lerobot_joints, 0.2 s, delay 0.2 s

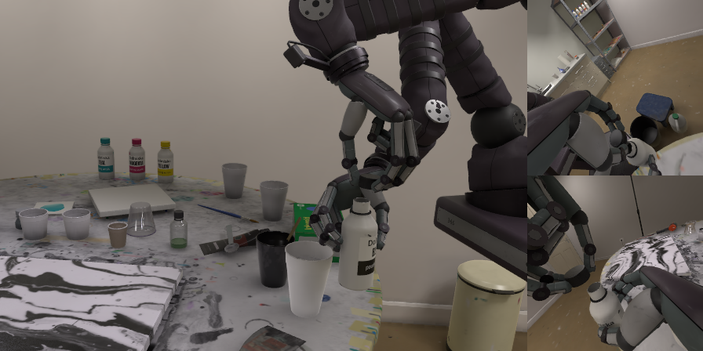R joints -15 35 20 121 31 -36 18, 572 126 196, 25 78 -57, 95 -31 0, 43, tips 17 11 140, 24 70 140, 6 70 140, -10 36 58, -23 36 52. L joints -43 46 -30 74 -16 103 150, 571 143 296, 0 0 -100, 64 -77 0, 21, tips 14 -22 139, 24 -56 140, 6 -60 141, -10 -37 56, -23 -36 51. Torso joints 485. Camera 916 749 484, -29 -92 -27, -96 29 4
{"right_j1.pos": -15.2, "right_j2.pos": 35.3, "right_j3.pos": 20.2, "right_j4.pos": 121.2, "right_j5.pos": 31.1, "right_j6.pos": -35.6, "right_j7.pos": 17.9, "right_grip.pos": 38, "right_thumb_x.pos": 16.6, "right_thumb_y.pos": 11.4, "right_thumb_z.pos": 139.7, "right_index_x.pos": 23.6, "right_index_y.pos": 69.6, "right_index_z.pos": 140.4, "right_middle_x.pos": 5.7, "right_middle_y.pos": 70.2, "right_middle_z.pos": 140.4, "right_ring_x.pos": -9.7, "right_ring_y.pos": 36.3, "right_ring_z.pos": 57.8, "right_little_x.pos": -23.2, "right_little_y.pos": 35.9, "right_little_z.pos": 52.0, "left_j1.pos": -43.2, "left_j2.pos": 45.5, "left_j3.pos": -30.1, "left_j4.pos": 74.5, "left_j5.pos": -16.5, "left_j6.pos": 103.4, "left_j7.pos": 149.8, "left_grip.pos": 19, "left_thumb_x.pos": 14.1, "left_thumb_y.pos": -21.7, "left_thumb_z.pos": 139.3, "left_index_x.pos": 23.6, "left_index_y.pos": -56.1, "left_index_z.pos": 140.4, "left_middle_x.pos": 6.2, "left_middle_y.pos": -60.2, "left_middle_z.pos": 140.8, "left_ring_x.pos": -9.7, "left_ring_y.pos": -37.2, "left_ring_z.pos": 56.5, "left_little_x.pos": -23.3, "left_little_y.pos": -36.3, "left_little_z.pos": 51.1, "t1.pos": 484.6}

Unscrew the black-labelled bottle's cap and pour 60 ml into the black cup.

{"right_j1.pos": -11.4, "right_j2.pos": 24.4, "right_j3.pos": 11.8, "right_j4.pos": 121.7, "right_j5.pos": 27.0, "right_j6.pos": -16.1, "right_j7.pos": 9.0, "right_grip.pos": 25, "right_thumb_x.pos": 18.6, "right_thumb_y.pos": 54.4, "right_thumb_z.pos": 126.8, "right_index_x.pos": 20.6, "right_index_y.pos": 46.8, "right_index_z.pos": 132.5, "right_middle_x.pos": 5.3, "right_middle_y.pos": 48.8, "right_middle_z.pos": 131.8, "right_ring_x.pos": -9.7, "right_ring_y.pos": 36.4, "right_ring_z.pos": 57.9, "right_little_x.pos": -23.2, "right_little_y.pos": 36.0, "right_little_z.pos": 52.1, "left_j1.pos": -42.1, "left_j2.pos": 43.7, "left_j3.pos": -31.3, "left_j4.pos": 75.6, "left_j5.pos": -18.1, "left_j6.pos": 102.7, "left_j7.pos": 147.4, "left_grip.pos": 6, "left_thumb_x.pos": 17.1, "left_thumb_y.pos": -31.7, "left_thumb_z.pos": 137.3, "left_index_x.pos": 22.3, "left_index_y.pos": -50.9, "left_index_z.pos": 138.3, "left_middle_x.pos": 6.2, "left_middle_y.pos": -53.8, "left_middle_z.pos": 138.2, "left_ring_x.pos": -9.7, "left_ring_y.pos": -36.2, "left_ring_z.pos": 57.5, "left_little_x.pos": -23.3, "left_little_y.pos": -36.2, "left_little_z.pos": 51.2, "t1.pos": 484.7}
